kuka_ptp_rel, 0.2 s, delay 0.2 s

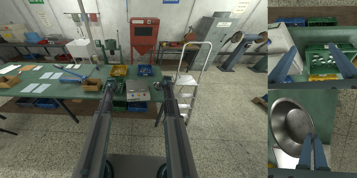R joints 7 100 129 2 -65 -93, 774 -253 153, 41 -3 -91, -91 7 -41, 5. L joints 5 63 106 0 -68 0, 707 221 149, 37 3 -93, -8 100 0, 80. Torso joints 661. Camera 45 4 837, 73 4 -68, 5 -100 0

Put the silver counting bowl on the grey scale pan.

R: PTP_REL {A1 -3.50, A2 6.8, A3 6.4, A4 -0.73, A5 0.29, A6 1.47}
R: GRIP(0.2)
